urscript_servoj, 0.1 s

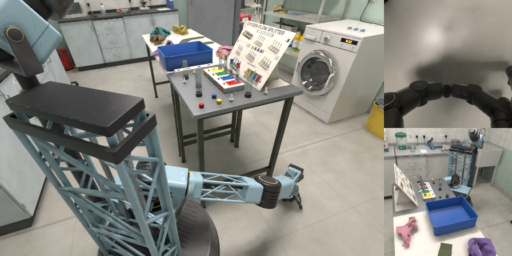R joints 69 103 63 51 -84 63 67, 639 -591 33, -4 0 -100, 13 -99 0, 6, tips 0 -18 158, 30 101 174, 0 12 160, -30 101 174. Torso joints 17. Base. Camera -334 -398 1290, 72 35 -60, 40 -91 -5
servoj([1.1981, 1.7896, 1.0944, 0.8937, -1.4574, 1.0990, 1.1668])
rq_move(244)
set_thumb([0.000, -0.018, 0.158])
set_index([0.030, 0.101, 0.174])
set_middle([0.000, 0.012, 0.160])
set_ring([-0.030, 0.101, 0.174])
set_torso([0.017])
set_base([0.000, 0.000, 0.0000])

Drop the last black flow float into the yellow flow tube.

servoj([1.1956, 1.7984, 1.1000, 0.8837, -1.4638, 1.0993, 1.1623])
rq_move(255)
set_thumb([0.000, -0.015, 0.157])
set_middle([0.000, 0.008, 0.158])
set_torso([0.032])
set_base([0.000, 0.000, -0.0002])
